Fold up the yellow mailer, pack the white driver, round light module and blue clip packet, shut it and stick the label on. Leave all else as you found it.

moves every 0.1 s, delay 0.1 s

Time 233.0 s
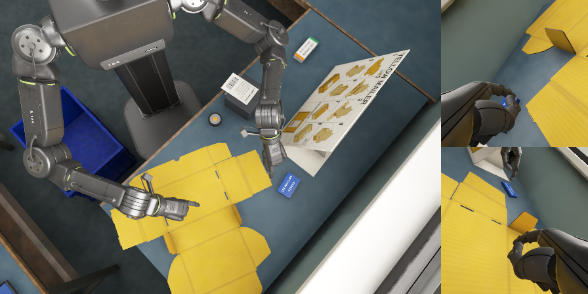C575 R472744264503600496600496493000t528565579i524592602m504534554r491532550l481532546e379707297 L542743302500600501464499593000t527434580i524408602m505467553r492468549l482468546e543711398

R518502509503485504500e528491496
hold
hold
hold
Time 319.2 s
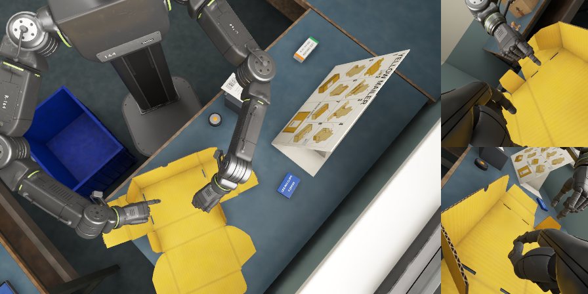C575 R440746263502600501596498527000t527566579i525593602m504534553r491531549l481531545e361686298 L491734269502599484585507553033t513492605i513430606m505463563r492466555l482467550e527691358

L516501489496503496500t500496500i500503500
L531505477493506492500
L538517472491507490500t500496500
R502500503 L532530476492507491500t500496500i500504500
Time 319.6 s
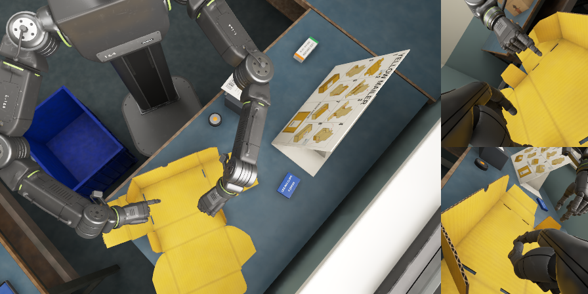C575 R440746263502600501596498527000t527566579i525593602m504534553r491531549l481531545e361686298 L497734264506598480587505549029t513489605i513432606m505463563r492466555l482467550e526690356

R517501514500501499500 L520535486494504494500t500496500i500504500
R533504526501501498500 L510531494t500496500i500505500
R547507536501502497500e521506497 L503519500498500498500t500496500i500506500
R550511538501502497500 L501509502t500496500i500507500
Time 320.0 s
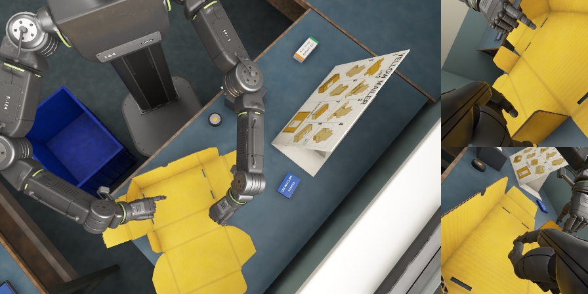C575 R446747267503600502596496526000t527566579i525593602m504534553r491531549l481531545e362687298 L504745258511596473589502545023t513485605i513437606m505463563r492466555l482467550e518692352

R542524533501503497500 Lt500496500i500507500
R531536525501503497500 Lt500495500i500507500
R518536515 Lt500495500i500507500
R508528507 Lt499495500i500507500
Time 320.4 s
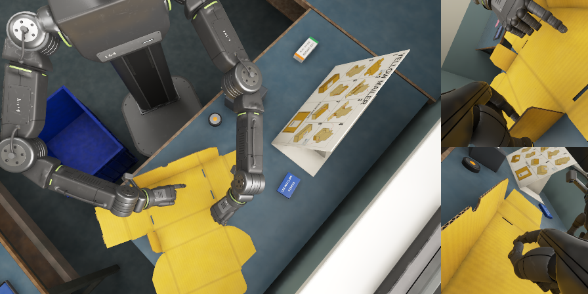C575 R460756277506600503597493523000t527566579i525593602m504534553r491531549l481531545e370691298 L504747258511596473589502545014t513480605i513445606m505463563r492466555l482467550e517693351

R502518503 Lt500495500i501508500
R499513502 Lt500495500i501508500
R499510502500500500500i499500500 Lt500495500i501508499
Lt500494500
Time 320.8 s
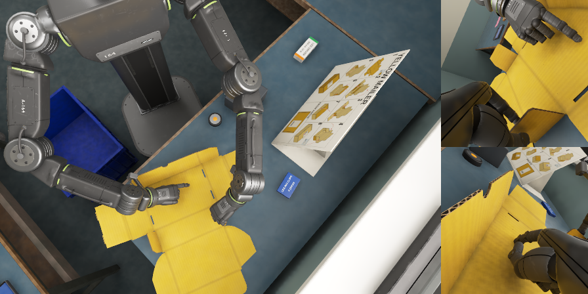C575 R461761278509600503597491523000t527566579i525595601m504534553r491531549l481531545e372696299 L504746258512596473589502545003t513474605i514454606m505463563r492466555l482467550e517693351

Lt500494500
Ri500496501 Lt500494500
Lt500495498i501506498m500500499
Ri499494502 Lt501486494i503516493m500500497r500500498l500500499
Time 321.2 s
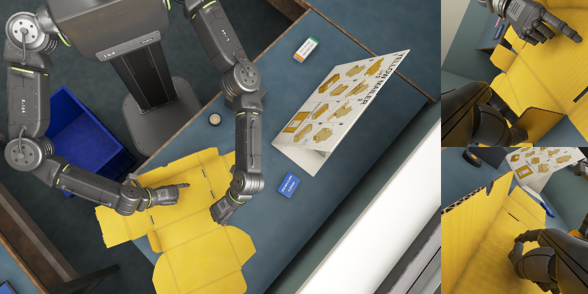C575 R461762278510599504597489523000t527566579i525597600m504534553r491531549l481531545e372697300 L504746258512596473589502545000t513470605i514457606m505463563r492466555l482467550e517693351

Ri499492503 Lt502477489i505525486l500500498
Ri499492503 L500499502t503475488i506526485m500500497r500500497l501500498
Ri499491503 L499496506499500499500t503475488m500500497l501500498
Ri499491504 L497493511497500499500i505524486r500500498l501500498e520501514
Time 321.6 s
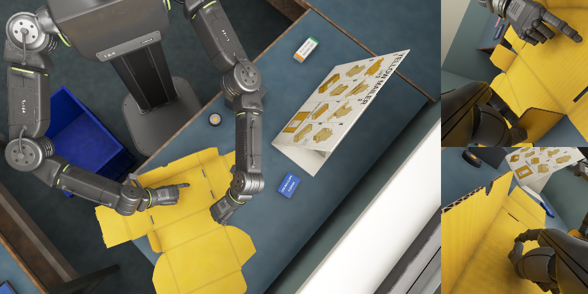C575 R461762278511599504597489523000t527566579i525596600m504534553r491531549l481531545e372697300 L504746258512596473589502545000t513469604i514460605m505463559r492466553l482467548e517693351

Ri498490504 L494490518495500498500m500500497r500500498
L491489524494500498500r500500498l500500498
L488491529493500497500
Ri497488505 L487494532493501497500i505525485m500500498r500500498l500500498
